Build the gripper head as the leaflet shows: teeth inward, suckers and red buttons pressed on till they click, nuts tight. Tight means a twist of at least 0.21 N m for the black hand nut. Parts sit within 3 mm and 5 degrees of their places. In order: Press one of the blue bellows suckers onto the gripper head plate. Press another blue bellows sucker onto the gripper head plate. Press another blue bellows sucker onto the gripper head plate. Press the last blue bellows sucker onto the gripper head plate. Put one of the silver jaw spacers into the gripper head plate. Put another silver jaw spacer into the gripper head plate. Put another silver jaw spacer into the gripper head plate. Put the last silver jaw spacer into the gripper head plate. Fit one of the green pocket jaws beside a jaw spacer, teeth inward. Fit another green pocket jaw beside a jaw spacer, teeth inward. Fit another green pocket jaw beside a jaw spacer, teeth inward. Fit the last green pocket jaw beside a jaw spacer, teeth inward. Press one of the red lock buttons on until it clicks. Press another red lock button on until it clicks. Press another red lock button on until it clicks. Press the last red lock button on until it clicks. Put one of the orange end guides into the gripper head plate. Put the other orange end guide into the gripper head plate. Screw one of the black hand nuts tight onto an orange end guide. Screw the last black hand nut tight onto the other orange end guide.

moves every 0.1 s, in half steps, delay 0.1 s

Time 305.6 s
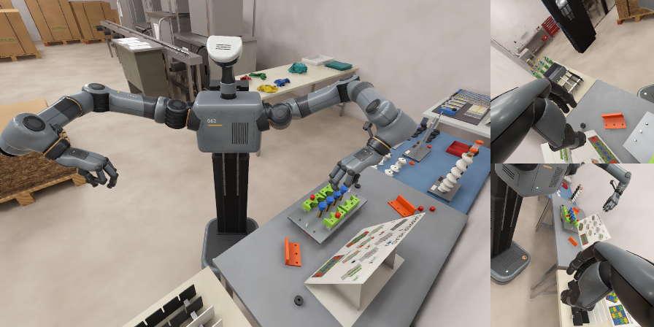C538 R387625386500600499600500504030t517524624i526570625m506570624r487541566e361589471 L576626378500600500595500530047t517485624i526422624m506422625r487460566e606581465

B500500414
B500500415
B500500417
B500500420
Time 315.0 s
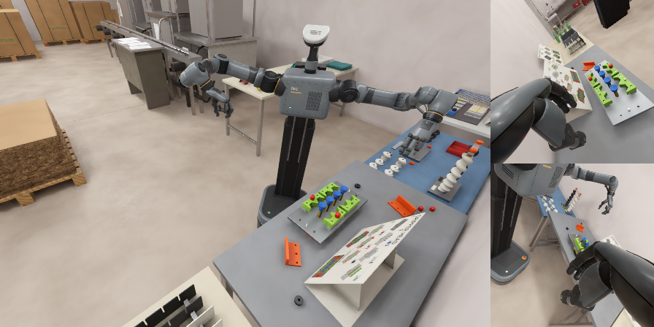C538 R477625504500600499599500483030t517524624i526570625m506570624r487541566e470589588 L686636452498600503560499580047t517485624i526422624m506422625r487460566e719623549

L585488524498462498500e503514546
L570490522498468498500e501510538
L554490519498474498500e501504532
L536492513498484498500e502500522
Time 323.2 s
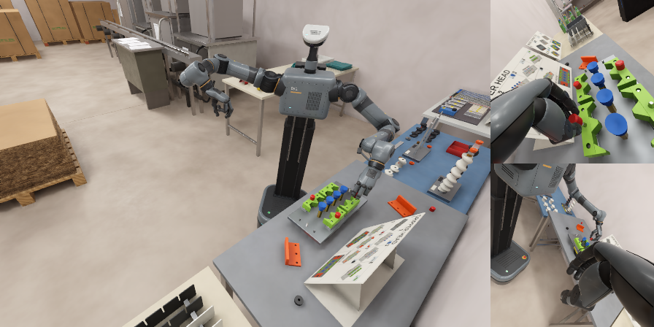C538 R477625504500600499599500483030t517524624i526570625m506570624r487541566e470589589 L633688434494600501558503581013t516469624i525440625m506440624r486458557e701651526

hold
L500500500
hold
L498504498498502498500
L496512494496502494500t505479493
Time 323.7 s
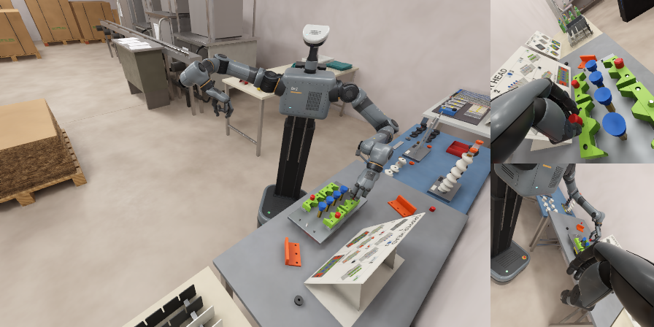C538 R477625504500600499599500483030t517524624i526570625m506570624r487541566e470589588 L633690434494600501558503581013t516469624i525440625m506440624r486458557e700652526

L496516492498502494500
L498514496
L498510498
L500510500
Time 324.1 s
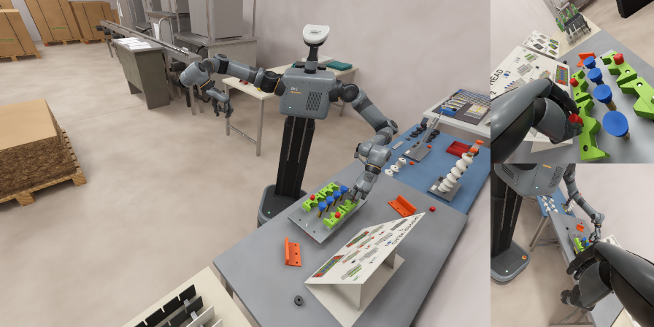C538 R477625504500600499599500483030t517524624i526570625m506570624r487541566e470589588 L632693433497600500560502580013t517469624i525439625m506440624r486458557e699652525

L500510500
L502514500
L500512500
Lt502480493i499514495
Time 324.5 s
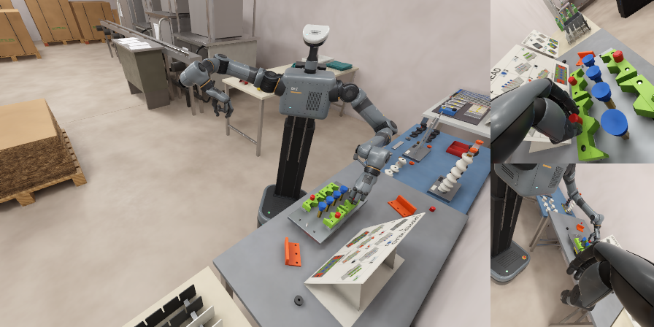C538 R477625504500600499599500483030t517524624i526570625m506570624r487541566e470589588 L632695433497600500560502580013t517469624i525439625m506440624r486458557e699653526

hold
hold
hold
L500506500
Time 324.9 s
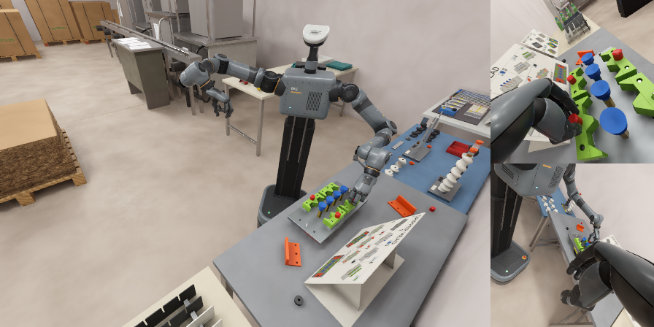C538 R477625504500600499599500483030t517524624i526570625m506570624r487541566e470589588 L632696433497600500560502580013t516470624i525440625m506440624r486458557e699653526

L500514500
L500516500
L500514502
hold
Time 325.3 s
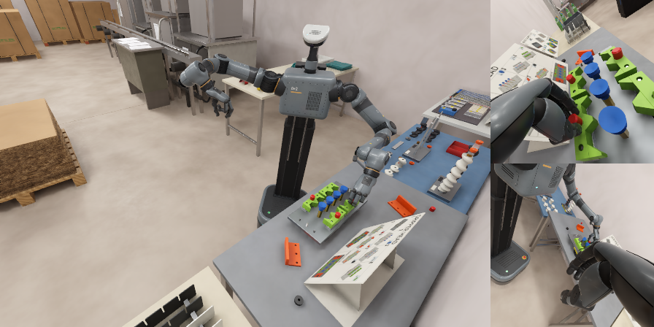C538 R477625505500600499599500483030t517524624i526570625m506570624r487541566e470589588 L632697433497600499560503580013t516470624i525440625m506440624r486458557e698654526

L500514500
hold
hold
L500502502
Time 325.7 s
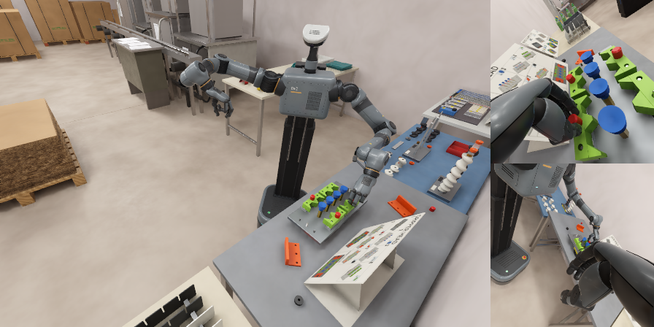C538 R477625505500600499599500483030t517524624i526570625m506570624r487541566e470589588 L632697433497600499560503580013t516470624i525441625m506440624r486458557e698654526

L500494502
L500494500
hold
hold
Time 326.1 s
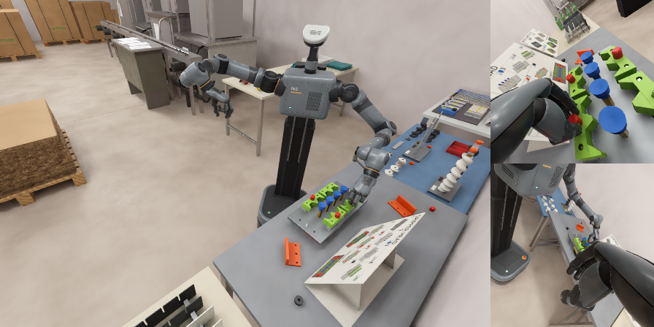C538 R477625504500600499599500483030t517524624i526570625m506570624r487541566e470589588 L632697433497600500560502580013t516470623i525440625m506440624r486458557e699654526

hold
Lt503484496i499510497m500506498
Lt501494499i500503499m500502499
Lt500501500i500499500m500499500
Li500499500m500499500
Lt500501500i500498500m500498500
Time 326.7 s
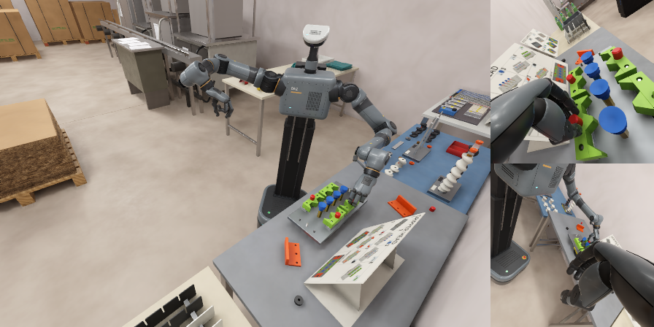C538 R477625504500600499599500483030t517524624i526570625m506570624r487541566e470589588 L632696433497600500560502580018t516472624i525439625m506438625r486458557e699654526

Lt500502500i500498500m500498500
Lt500505500i501493500m500494500r500501502
Lt501509500i501489500m500490500r500501505
Lt501506500r500501505
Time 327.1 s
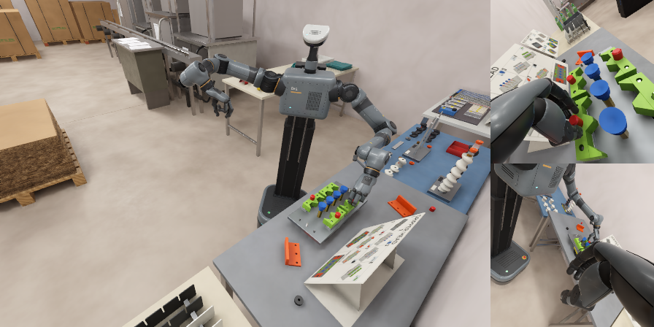C538 R477625504500600499599500483030t517524624i526570625m506570624r487541566e470589588 L632696433497600500560502580028t516477624i525432625m506433625r487458559e699654526

Lt501502500r500501506
Li500499500r500501505
Lr500501504
L502496500
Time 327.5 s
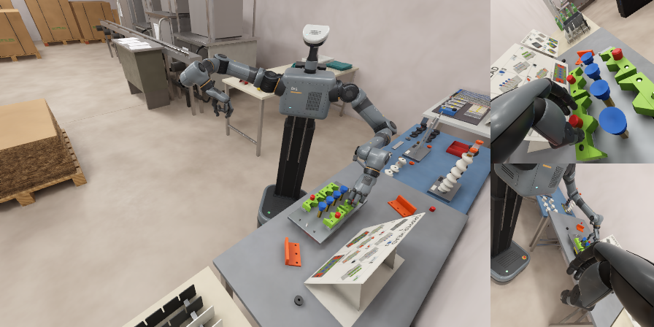C538 R477625504500600499599500483030t517524624i526570625m506570624r487541566e470589588 L632696433497600500560502580035t516479624i526427625m506427625r487460566e699654526

L506476502500498500500r500500501
L516454502r500500501
L546450505500492500500
L578456510500484500500
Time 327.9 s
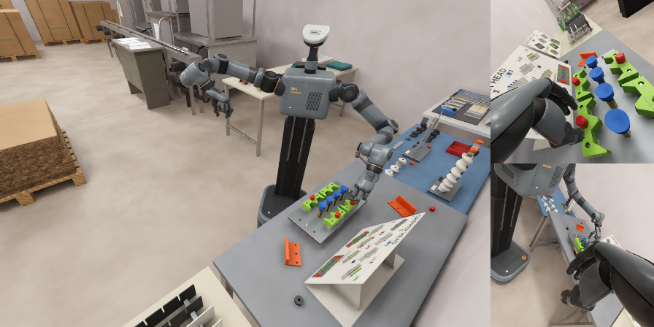C538 R477625504500600499599500483030t517524624i526570625m506570624r487541566e470589589 L637689433497600500557502582035t517479624i526428625m506427625r487460567e702650527

L600470510500480498500
L608482510500480498500
L610492510502480500500
L610498510502480498500
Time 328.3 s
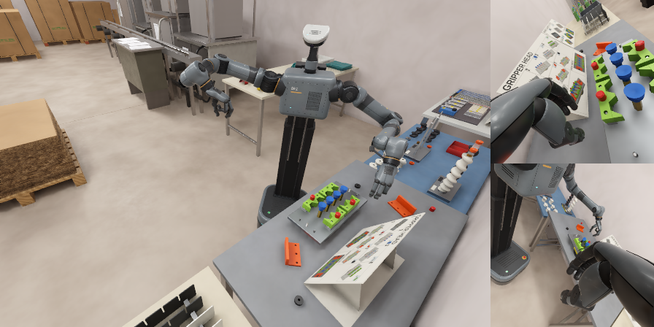C538 R477625504500600499599500483030t517524624i526570625m506570624r487541566e470589588 L662684436497600499543502590035t517479624i526428625m506427625r487460567e710644538

L610502510500478498500
L610506512500478498500
L610508512502478498500
L610510510502478498500
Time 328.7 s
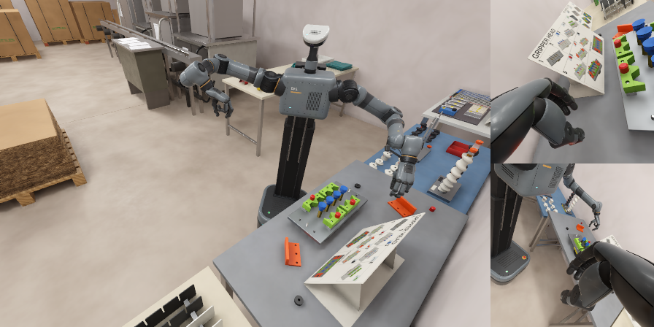C538 R477625505500600499599500483030t517524624i526570625m506570624r487541566e470589588 L686685439498600499527501596035t517479624i526428625m506427625r487460567e713642548

L610514510500480498500
L610518510500480498500
L610520510502480498500
L608522510502478498500
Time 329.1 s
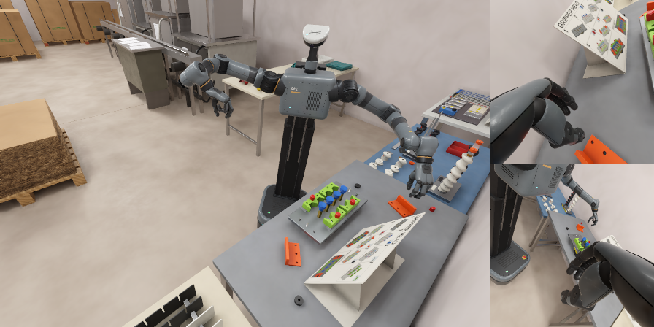C538 R477625504500600499599500483030t517524624i526570625m506570624r487541566e470589588 L707688441499600500515501599035t517479624i526428625m506427625r487460567e714642554

L606524510500478500500
L608528510500480500500
L606532510500480498500
L604536510500480498500
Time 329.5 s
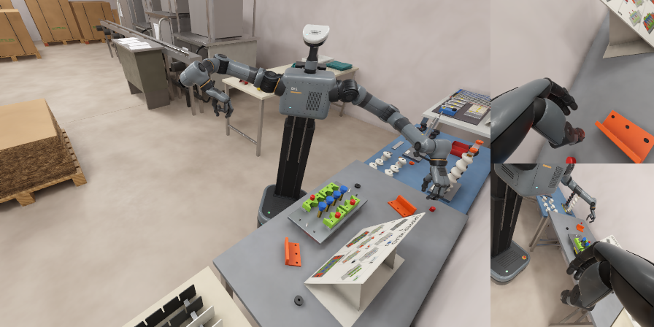C538 R477625504500600499599500483030t517524624i526570625m506570624r487541566e470589588 L730694443499600500499500600035t517479624i526428625m506427625r487460567e713643555

L598544510502480498500
L588552508500482498500
L564560505500488498500
L536562503500492498500
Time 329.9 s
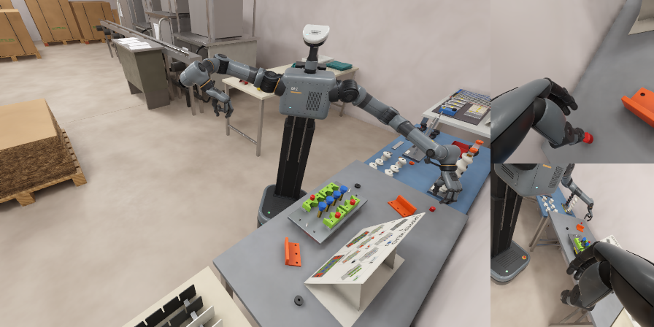C538 R477625504500600499599500483030t517524624i526570625m506570624r487541566e470589588 L749707446499600500486499599035t517479624i526428625m506427625r487460567e712646551

L514554500
L504544500
L500524500
L498508500
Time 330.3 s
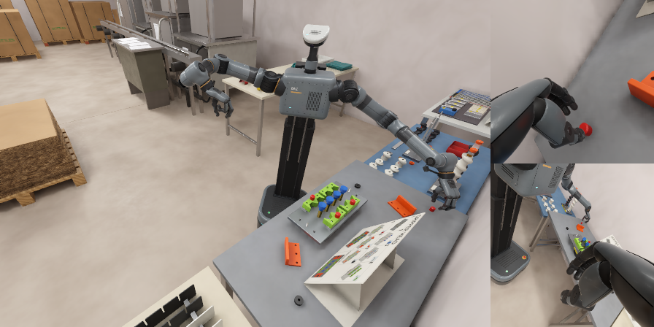C538 R477625504500600499599500483030t517524624i526570625m506570624r487541566e470589588 L750714446500600500485500599035t517479624i526428625m506427625r487460567e709649548

hold
hold
L502504510
L502508518
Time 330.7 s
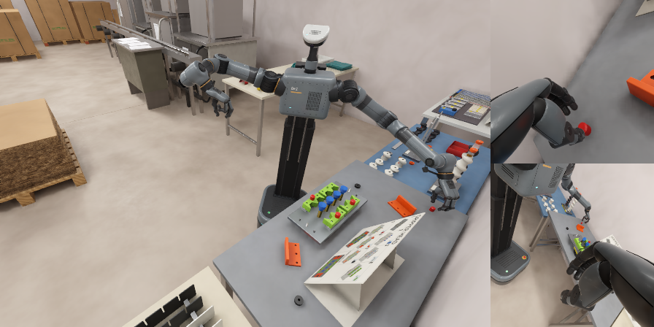C538 R477625504500600499599500483030t517524624i526570625m506570624r487541566e470589589 L750715447500600500485500599035t517479624i526428625m506427625r487460567e709649549

L502514514
L500518504
L500526500
L500530498
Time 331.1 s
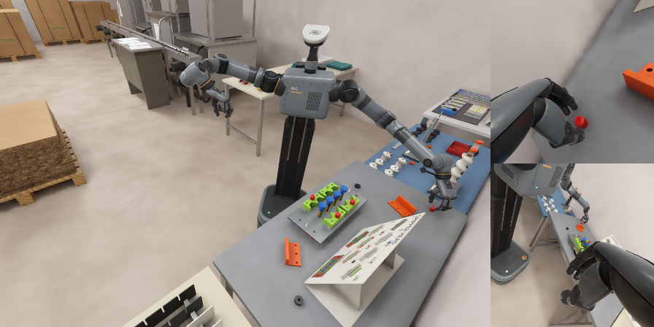C538 R477625504500600499599500483030t517524624i526570625m506570624r487541566e470589588 L750719448500600500485500599035t517479624i526428625m506427625r487460567e709651549

L500526500
L500516500
L500508502
hold
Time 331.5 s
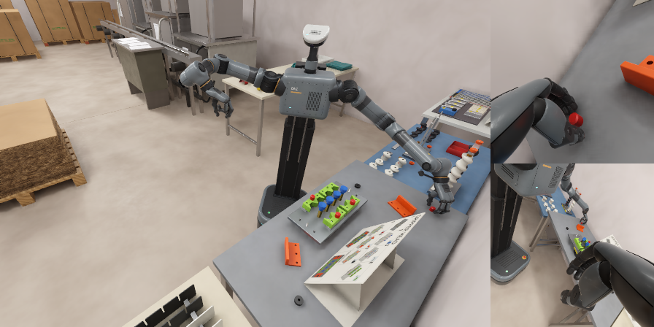C538 R477625504500600499599500483030t517524624i526570625m506570624r487541566e470589588 L750723448500600500485500599035t517479624i526428625m506427625r487460567e708652548

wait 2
Lt500494500i499507500m500505500
hold
Lt500494500i499507500m500505500
Lt500495500i499508500m500506500
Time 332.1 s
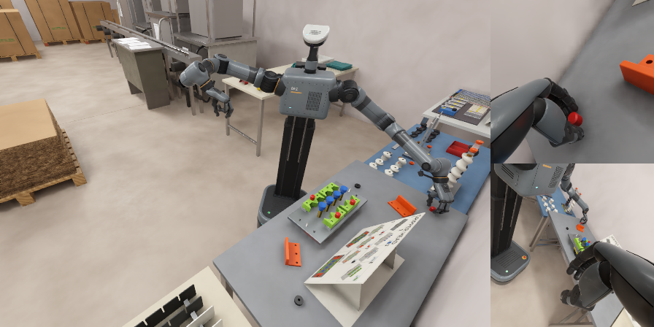C538 R477625504500600499599500483030t517524624i526570625m506570624r487541566e470589588 L750723448500600500485500599024t517473624i525434625m506432625r487460567e708652548

Lt500495500i499507500m500505500
Lt500495500i499508500m500506500
Lt500499500i500502499m500506500
L500500500m500506500
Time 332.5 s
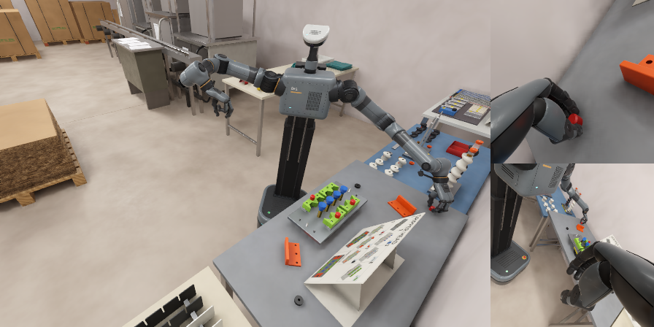C538 R477625504500600499599500483030t517524624i526570625m506570624r487541566e470589588 L750723448500600500485500599016t516472625i525439626m506438625r487460567e708652548

L500500500t501495498i499506498m500501499
L500498500t501487497i499510498m500502498r500500499
L500492500t502481495i499512497m500505497r500500497
L500482500
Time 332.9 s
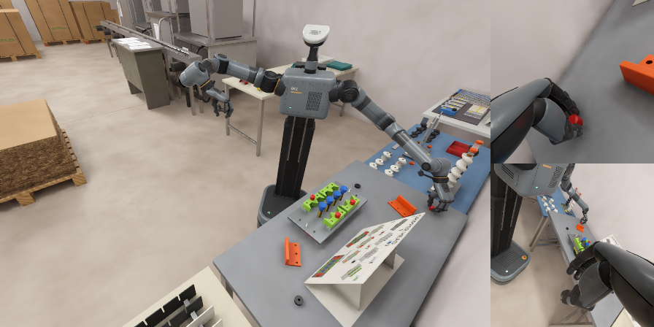C538 R477625504500600499599500483030t517524624i526570625m506570624r487541566e470589588 L750722448500600500485500599014t516471624i525441626m506439624r487460566e708652548

L500466500r500500497
L500450500m500506497r500500497
L500452500r500500497
L500474500
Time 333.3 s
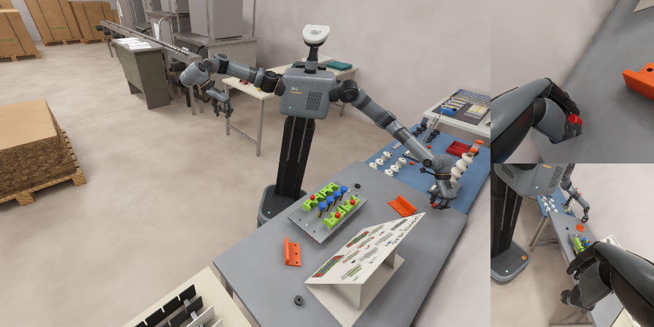C538 R477625504500600499599500483030t517524624i526570625m506570624r487541566e470589588 L750713448500600500485500599014t516470624i525441626m506440624r487460562e710649551

Lt503482494i499512496m500507497r500500497
Lt503481494
Lr500499497
L492488502500502500500t503481494
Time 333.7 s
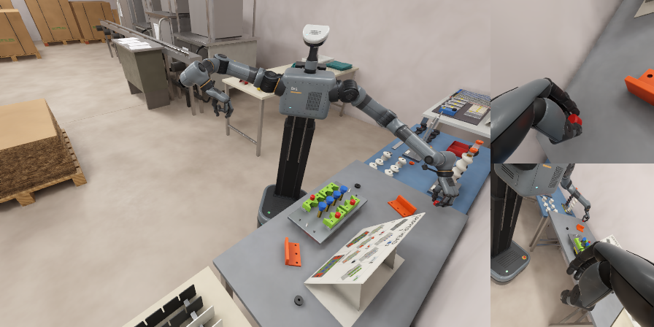C538 R477625504500600499599500483030t517524624i526570625m506570624r487541566e470589588 L750713448500600500485500599013t516470624i525441626m506440624r487460559e710648551

L480466504500506500500t503480494i499513496e512484516
L458450505500514500500r500499499e515476526
L432446506500522502500t503479493i499514495m500508497
L412448508500528502500t504478493r500499499
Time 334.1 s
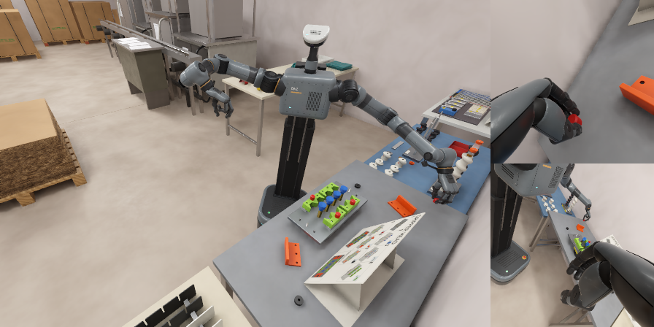C538 R477625504500600499599500483030t517524624i526570625m506570624r487541566e470589588 L744705449500600500492500600013t516470624i525441626m506439624r487458557e713645556

L400452508502534502500r500499499
L394458510502536504500m500509496
L394462510502534504500
L392468510502536504500
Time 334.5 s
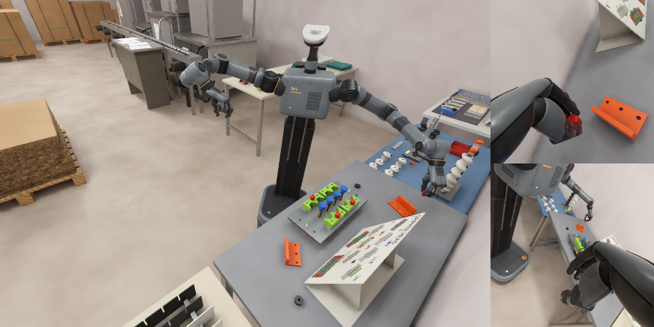C538 R477625504500600499599500483030t517524624i526570625m506570624r487541566e470589588 L722695450499600501516500599013t516470624i525441626m506440624r486457556e714642561

L392470510500536504500
L390472510500536504500e504490496
L390474510502536504500
L388476509502536504500
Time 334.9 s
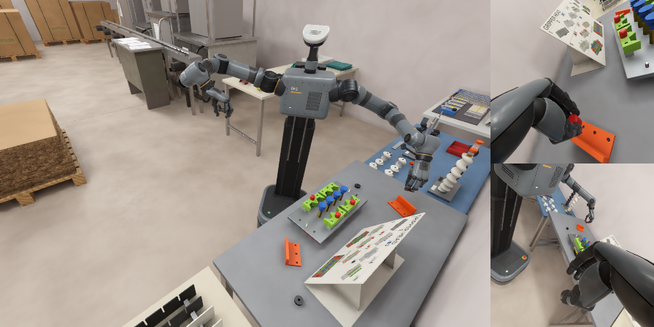C538 R477625504500600499599500483030t517524624i526570625m506570624r487541566e470589588 L696688453497600502544499590013t516470624i525441626m506440624r486457556e715640561

L388476507502538504500
L388478509502538504500
L390480510502536504500
L390482510502536502500
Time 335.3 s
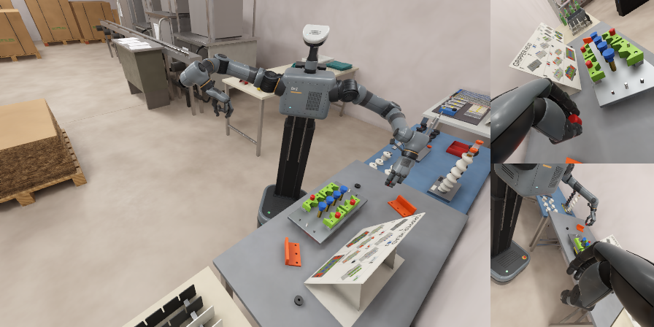C538 R477625504500600499599500483030t517524624i526570625m506570624r487541566e470589588 L672684454496600504567500574013t516470624i525441626m506440624r486457556e715639554

L388484507502536502500
L388488509502536504500
L388490509502536504500
L386492509502536502500
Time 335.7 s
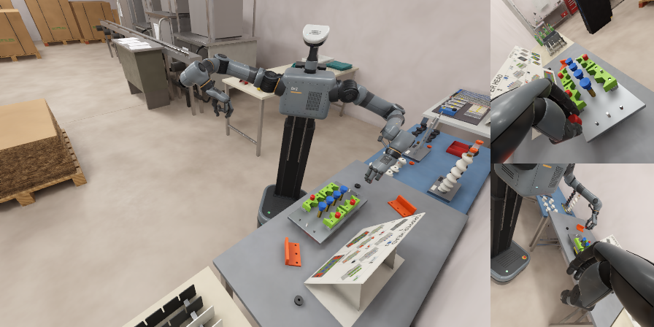C538 R477625504500600499599500483030t517524624i526570625m506570624r487541566e470589588 L647681456496600507584500554013t516470624i525441626m506440624r486457556e713639542

L388494507502536502500
L388500507502536502500
L388508509502536502500
L400518508502532502500
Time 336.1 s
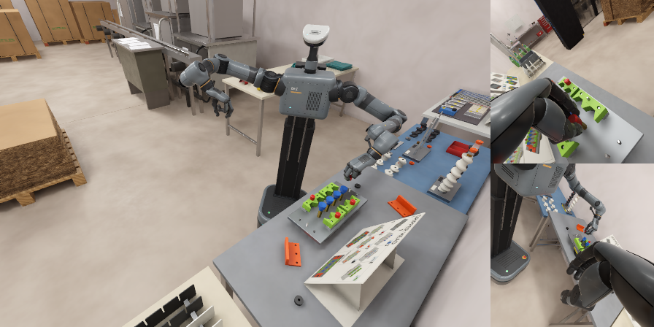C538 R477625504500600499599500483030t517524624i526570625m506570624r487541566e470589588 L626681458498600509595499532013t516470624i525441626m506440624r486457556e705642525

L420528506502526504500
L448536505500518502500
L476540503
L494532502500502502500
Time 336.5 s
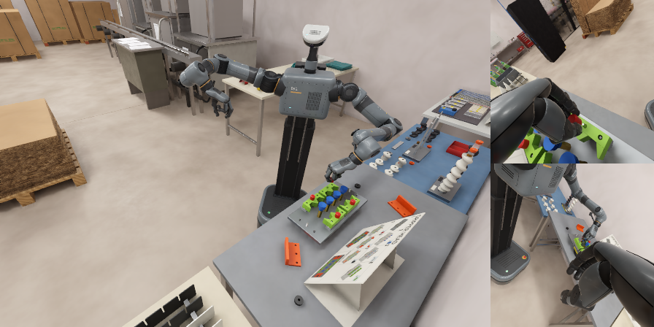C538 R477625504500600499599500483030t517524624i526570625m506570624r487541566e470589589 L611689459499599511599500515013t516470624i525441626m506440624r486457556e698648518

L500516502
hold
hold
L498508498498498500500
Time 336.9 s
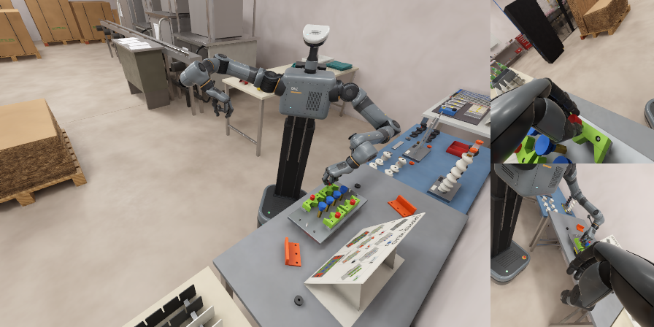C538 R477625504500600499599500483030t517524624i526570625m506570624r487541566e470589588 L611691459498599511599500515013t516470624i525441626m506440624r486457556e697649519

L498518498
L498518500498498502500
L500514500
L500514500500500500500
